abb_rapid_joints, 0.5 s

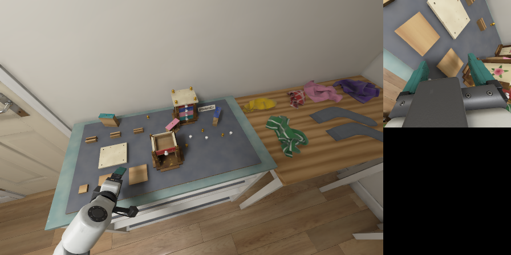R joints -101 61 107 72 -97 -28 -19, 758 400 102, 70 -1 -72, 63 -47 62, 85. Torso joints 598. Base. Camera 514 176 681, 58 -15 -80, -26 -97 0
MoveAbsJ [-101.2,60.7,107.3,72.0,-96.6,-27.7,-19.5], vmax, fine, tool0;
g_MoveTo 84.8;
Set_torso [597.8];
Set_base [0.0,0.0,0.0];

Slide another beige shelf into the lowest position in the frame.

MoveAbsJ [-90.6,61.5,101.1,51.5,-100.1,-39.7,38.6], vmax, fine, tool0;
Set_torso [596.8];
